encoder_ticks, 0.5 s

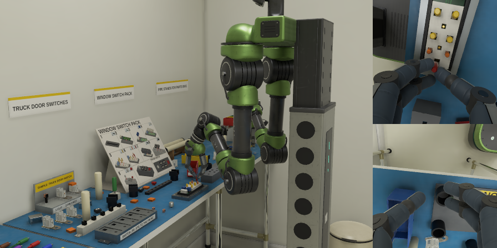R joints 48 -2 133 -18 -95 -158, 300 -519 95, 0 1 -100, -21 98 1, 24, tips 0 -21 146, 12 20 147, -12 20 147. L joints -43 -6 131 -28 -101 -144, 353 33 56, -9 5 -99, 99 11 -9, 0, tips 0 8 146, 12 -10 147, -12 -5 146. Torso joints 542. Base. Camera -423 1545 545, 47 -87 -16, -88 -48 -1
2599,2027,3566,1841,963,247,24,0,-21,146,12,20,147,-12,20,147,1561,1984,3533,1725,899,415,0,0,8,146,12,-10,147,-12,-5,146,542,0,0,2048

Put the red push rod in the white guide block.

2599,2027,3566,1841,963,247,24,0,-21,146,12,20,147,-12,20,147,1563,1979,3528,1724,908,429,0,0,4,144,12,-3,145,-12,-5,145,542,0,0,2048
